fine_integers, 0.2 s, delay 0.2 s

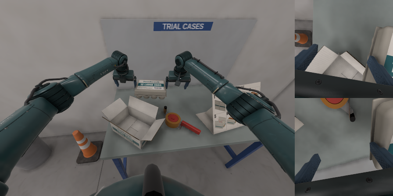R 669 -158 272, 35 -6 -93, 6 100 -4, 107. L 678 166 271, 37 3 -93, -2 -100 -4, 108. Base. Camera 116 4 608, 79 3 -62, 4 -100 0
66882,-15771,27228,698,27775,-744,10747,67836,16617,27132,-30454,393,-5846,10759,0,0,0

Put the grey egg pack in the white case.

66843,-14662,27549,512,27733,-207,10974,67798,15489,27477,-30802,572,-6014,10986,186,-25,2
